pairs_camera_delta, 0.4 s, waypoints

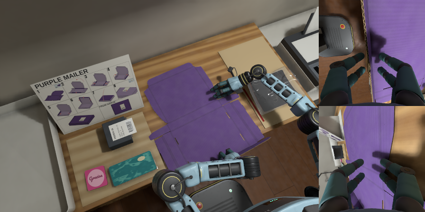R 294 -67 1099, -76 41 50, 57 8 81, 35, tips 18 -25 131, 19 26 131, -19 26 131, -19 -25 131. L 303 254 971, -8 18 98, -37 -92 14, 30, tips 19 22 131, 19 -24 131, -19 -23 131, -19 22 131. Base. Camera 1030, 0 -38 -93

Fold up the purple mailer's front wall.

R: position x=+0 y=+0 z=+0 grip=-1 thumb thumb_x=+0 thumb_y=+0 thumb_z=+0 index index_x=+0 index_y=-1 index_z=+0 middle middle_x=+0 middle_y=+0 middle_z=+0 ring ring_x=+0 ring_y=-1 ring_z=+0 | L: position x=+3 y=+0 z=-19 grip=-1 thumb thumb_x=+0 thumb_y=+1 thumb_z=+0 index index_x=+0 index_y=+2 index_z=+0 middle middle_x=+0 middle_y=+0 middle_z=+0 ring ring_x=+0 ring_y=+0 ring_z=+0 | base forward=+0 left=+0 turn_left=+0.0
